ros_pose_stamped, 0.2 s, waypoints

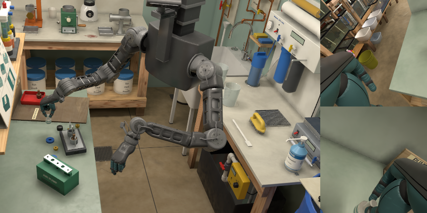R 508 -419 120, 0 -1 -100, 60 -80 1, 2, tips 15 33 124, 16 58 125, 6 44 67, -10 40 58. L 553 202 188, 1 0 -100, -98 -18 -1, 16, tips 15 -25 124, 15 -69 126, 7 -43 74, -10 -40 66. Base. Camera 1422 1078 1342, -66 -52 -54, -68 73 12
right_pose: {position: {x: 0.5078, y: -0.4191, z: 0.1200}, orientation: {x: 0.949, y: 0.314, z: -0.002, w: 0.007}}
right_gripper: {position: 0.0024}
right_thumb: {thumb_x: 0.0148, thumb_y: 0.0335, thumb_z: 0.1239}
right_index: {index_x: 0.0158, index_y: 0.0575, index_z: 0.1254}
right_middle: {middle_x: 0.0063, middle_y: 0.0441, middle_z: 0.0671}
right_ring: {ring_x: -0.0097, ring_y: 0.0404, ring_z: 0.0585}
left_pose: {position: {x: 0.5534, y: 0.2016, z: 0.1880}, orientation: {x: -0.767, y: 0.641, z: 0.000, w: 0.004}}
left_gripper: {position: 0.0156}
left_thumb: {thumb_x: 0.0146, thumb_y: -0.0253, thumb_z: 0.1243}
left_index: {index_x: 0.0150, index_y: -0.0686, index_z: 0.1256}
left_middle: {middle_x: 0.0066, middle_y: -0.0432, middle_z: 0.0739}
left_ring: {ring_x: -0.0097, ring_y: -0.0401, ring_z: 0.0660}
base: {forward: 0.0000, left: 0.0000, turn_left: 0.000}

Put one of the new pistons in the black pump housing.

right_pose: {position: {x: 0.4702, y: -0.3285, z: 0.1585}, orientation: {x: 0.909, y: 0.416, z: -0.002, w: 0.001}}
right_gripper: {position: 0.0000}
right_thumb: {thumb_x: 0.0158, thumb_y: 0.0428, thumb_z: 0.1212}
right_index: {index_x: 0.0166, index_y: 0.0493, index_z: 0.1224}
right_middle: {middle_x: 0.0063, middle_y: 0.0442, middle_z: 0.0631}
right_ring: {ring_x: -0.0097, ring_y: 0.0412, ring_z: 0.0571}
left_pose: {position: {x: 0.5538, y: 0.2016, z: 0.1881}, orientation: {x: -0.767, y: 0.641, z: -0.001, w: 0.004}}
left_gripper: {position: 0.0157}
left_thumb: {thumb_x: 0.0146, thumb_y: -0.0254, thumb_z: 0.1243}
left_index: {index_x: 0.0149, index_y: -0.0689, index_z: 0.1256}
left_middle: {middle_x: 0.0057, middle_y: -0.0430, middle_z: 0.0740}
left_ring: {ring_x: -0.0098, ring_y: -0.0401, ring_z: 0.0661}
base: {forward: 0.0001, left: 0.0003, turn_left: 0.000}
